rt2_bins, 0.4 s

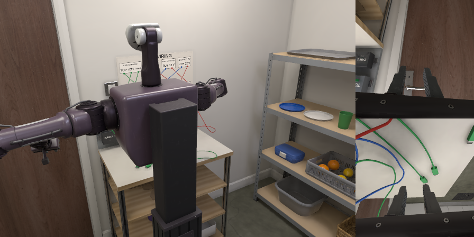R 478 -180 122, -5 54 -84, -100 -9 0, 29. L 484 367 211, 74 -18 -65, 23 97 -1, 31. Base. Camera -783 367 792, 81 -46 -36, -50 -87 -2

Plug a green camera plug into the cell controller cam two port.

0 116 176 112 130 128 187 188 128 128 128 128 128 128 184 128 128 128
